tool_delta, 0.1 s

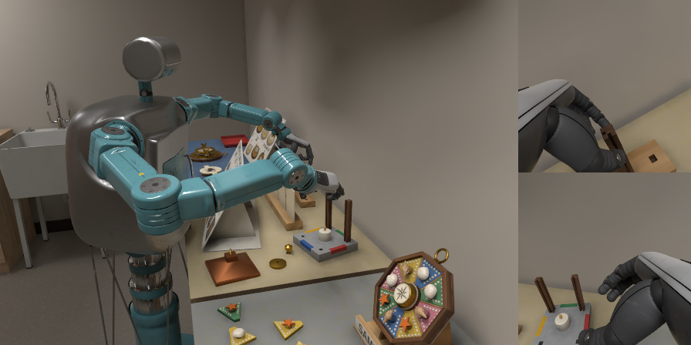R 136 396 986, -9 71 70, 99 1 12, 52, tips 16 13 124, 21 80 125, 4 80 125. L 158 496 1554, 7 93 -37, -98 0 -17, 20, tips 15 -23 124, 15 -71 125, 6 -44 74. Base. Camera 648, -1 32 95, 100 4 0

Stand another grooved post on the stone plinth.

R500500500500500500501t500499500i500500500 L500500500500500500494t500496500i500503500m500500500
